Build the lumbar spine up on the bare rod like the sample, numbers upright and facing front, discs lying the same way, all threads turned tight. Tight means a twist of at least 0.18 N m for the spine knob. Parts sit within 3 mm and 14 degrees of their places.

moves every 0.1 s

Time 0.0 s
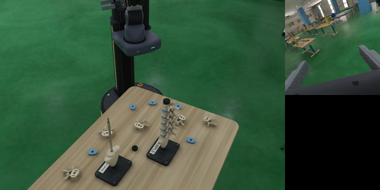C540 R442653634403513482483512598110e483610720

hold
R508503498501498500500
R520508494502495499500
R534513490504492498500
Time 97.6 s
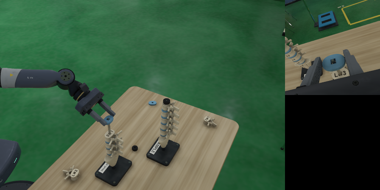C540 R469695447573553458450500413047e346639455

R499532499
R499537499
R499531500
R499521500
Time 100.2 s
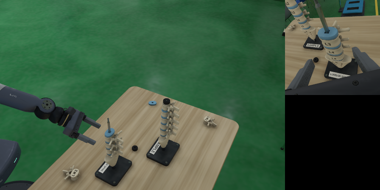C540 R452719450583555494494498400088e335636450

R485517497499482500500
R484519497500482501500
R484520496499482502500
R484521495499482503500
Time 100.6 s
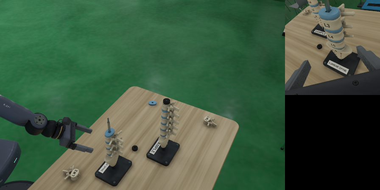C540 R446727448580557516522497402101e335636446

R483522495499482503500
R483522495499482503500
R484522494500482503500
R484521494500482502500
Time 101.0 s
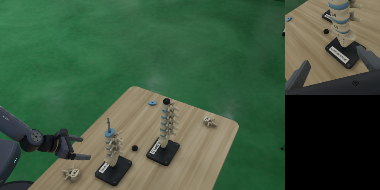C540 R438737446571560537547499412101e341637441

R483520494500482501500
R482519494500482501500
R482519494501482501500
R482518495501482500500
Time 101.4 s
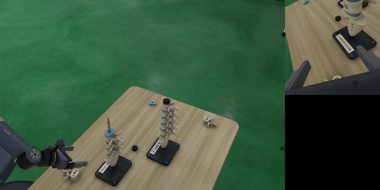C540 R431745444557560555569500428101e348641433

R482518495500483500500
R482518494500483501500
R482519493499482502500
R481520492499482502500
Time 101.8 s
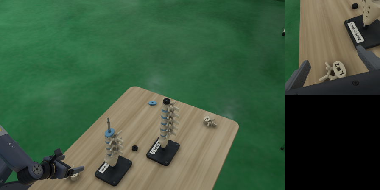C540 R423753441540561568586501449101e355647425

R481519493499483502500
R484516494500486502500
R489511496501489501500
R493505498501494500500
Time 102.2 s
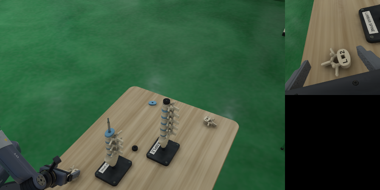C540 R417759439525561575594503467101e361652419

R497501499500498500500
hold
hold
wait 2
R501507504
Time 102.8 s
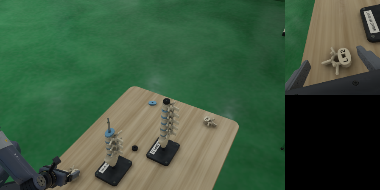C540 R416759439524561575594503467101e361652419

R503515508
R503519510
R502519508
R501517507
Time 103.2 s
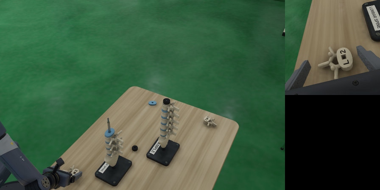C540 R418767442524561575594503467101e367657418

R501514505
R501509504
R500505502
hold
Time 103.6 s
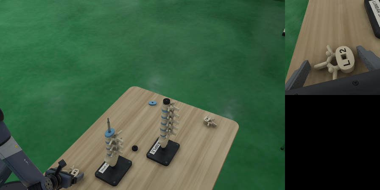C540 R418772444524561575594503467101e370659418

hold
R500499500500500500472
hold
hold
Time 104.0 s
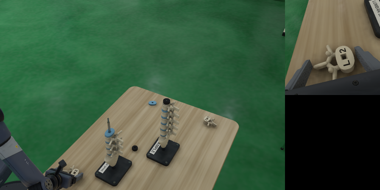C540 R418772444524561575594503467089e370659418

hold
hold
hold
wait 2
R499488500
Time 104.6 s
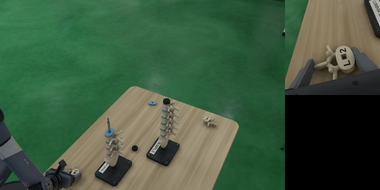C540 R418771444524561575594503467080e370659418

R500476499500501500500
R503472495500507500500
R506475492500512500500
R509478490499516500500
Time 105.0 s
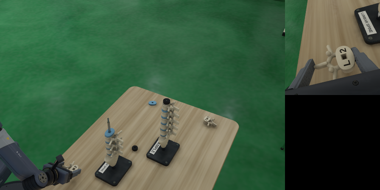C540 R420760442533562571590503456080e362652421

R510480489499518500500
R510481488500518500500
R510482488500518499500
R510484488500518499500
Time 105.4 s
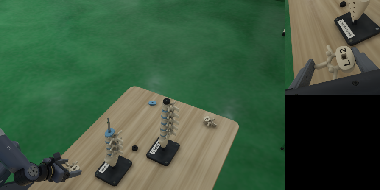C540 R425752436552562559574502433080e354646425

R510484488499518499500
R510484488499518499500
R509483488499519499500
R509484487500519498500
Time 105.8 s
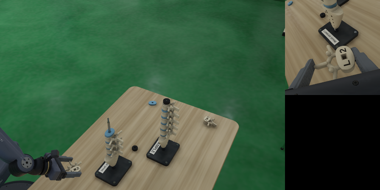C540 R430746431567562541552501415080e347641430

R509484487500518498500
R509483486499518498500
R508482486499518498500
R508482485499518498500
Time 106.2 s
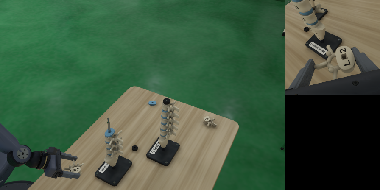C540 R434739425577561521527498404080e340638435

R509482485499518498500
R508481485499518498500
R508481484499518498500
R509480484499518498500
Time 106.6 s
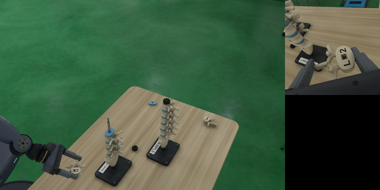C540 R438731418581559498500496400080e335636440

R509479483499519498500
R509478483499519499500
R509478483500518499500
R508478483501518499500
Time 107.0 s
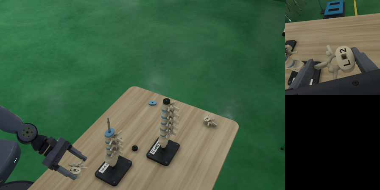C540 R442722411578557475472496404080e332635443

R507477483501519499500
R507478483501518499500
R507478483501518500500
R506479483501518500500
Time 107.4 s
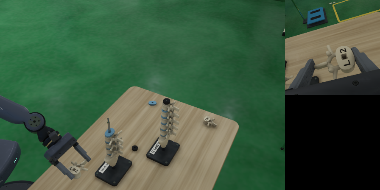C540 R446712403568558455446497416080e333635444

R505479484501518500500
R505479484501518500500
R505479484502519501500
R504479484502519501500
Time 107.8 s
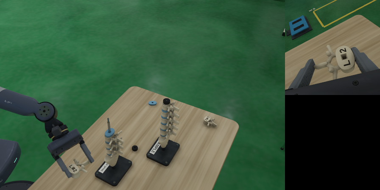C540 R448704396552559439425498434080e338636444

R503480485501518501500
R502479485501518501500
R502479484501518501500
R503478484500519501500
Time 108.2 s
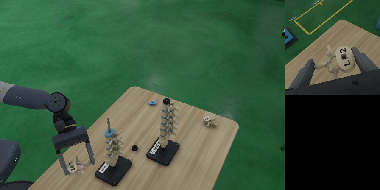C540 R450695390533561428410498457080e347639443

R503478485500519501500
R503477485500518500500
R503476484500518500500
R503476484500518499500
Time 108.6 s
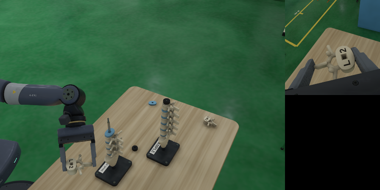C540 R452685383511561422401497483080e359646441

R503477485500518499500
R501480488500515498500
R500485491500511498500
R499490495500506499500
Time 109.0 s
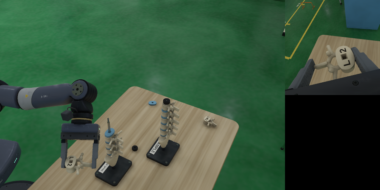C540 R453677378497562421400500504080e371655438

hold
hold
hold
hold
B501504498
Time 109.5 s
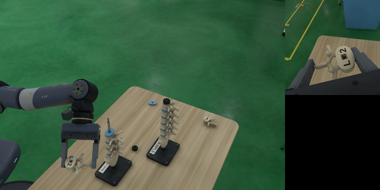C540 R453677378496562421400499504080e372656438

B502512495
B503521492
B503528489
B505535485
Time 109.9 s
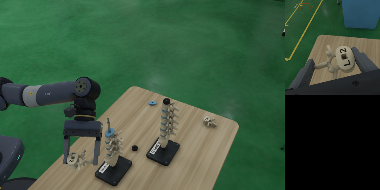C540 R454677382495562421400499506080e375656444

B506542482
B507549479
B508555477
B509560475
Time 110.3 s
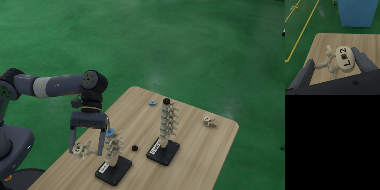C540 R456677393490562422401499512080e381656459

B510563474
B510566472
B510568471
B511569471
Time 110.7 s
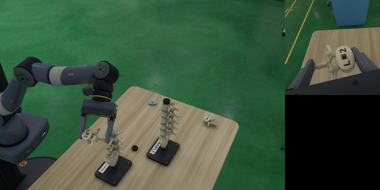C540 R461677407483562423402499521080e392656480

B511569471
B511569471
B510566472
B510564473
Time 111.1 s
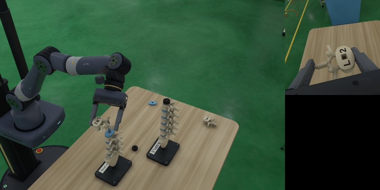C540 R468677421477562425404499529080e405656500

B509559475
B508554477
B507550479
B506543482
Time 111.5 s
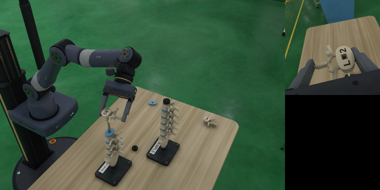C540 R474677432471561427407499536080e416656515

B505536485
B504529488
B503521491
B502512495
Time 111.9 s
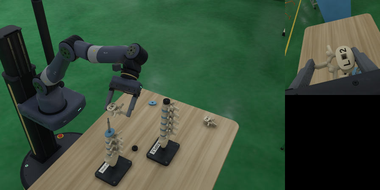C540 R477677438468561428408499540080e423656523

B501506497
B499510495
B497524490
B496539484
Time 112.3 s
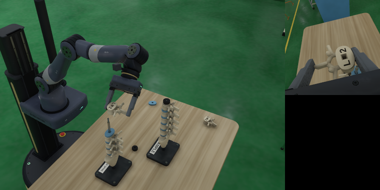C540 R477677440467562429409499541080e425656527

B495550479
B495555477
B495554477
B496547480
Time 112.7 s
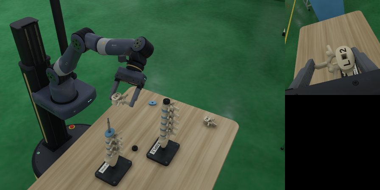C540 R480677454462561431412499547080e433656543

B497535484
B498520491
hold
hold
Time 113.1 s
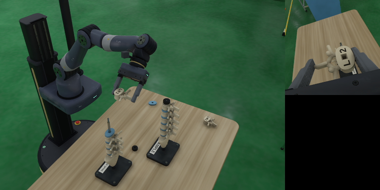C540 R481677459460561432413499550080e437656550

hold
hold
hold
hold
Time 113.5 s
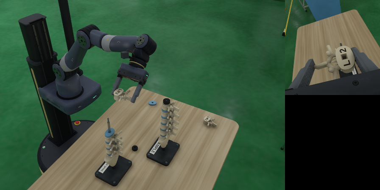C540 R481677459460562432413499550080e437656549

hold
R499509501
R499519502
R499522502
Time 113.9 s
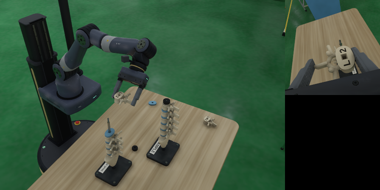C540 R481683459460561432413499550080e436655550

R499519502
R499511502
R499503501
hold
hold
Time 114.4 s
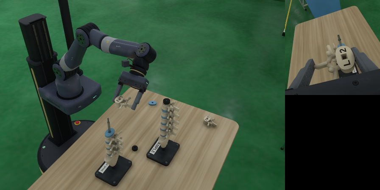C540 R481687460460562432413499550080e436654551

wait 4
R492498489
R485499477
R479500468
R478500466
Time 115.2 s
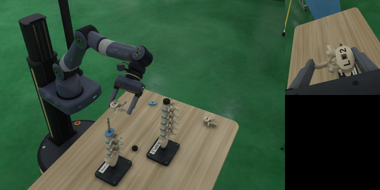C540 R476687451460562432413499550080e434655547

R481502472
R488505481
R494508492
R498512498
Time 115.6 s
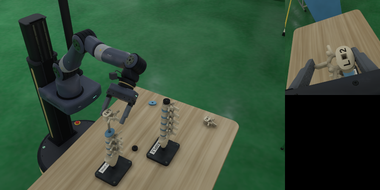C540 R470690442460562432413499550080e433657542

R498516501
R499520501
R499528501
R499535501
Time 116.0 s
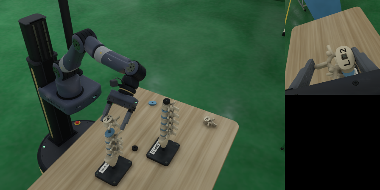C540 R470699442460562432413499550080e433657542

R499531501
R499520501
R499509501
hold
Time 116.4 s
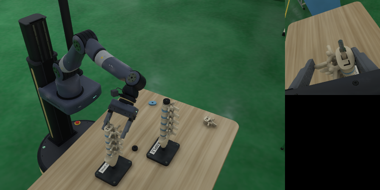C540 R470709442460562432413499550080e434658541

hold
R499499500500500500514
hold
hold
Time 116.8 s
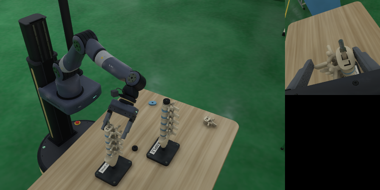C540 R470709442460562432413499550090e434658541

hold
hold
hold
R504491510
R509484519
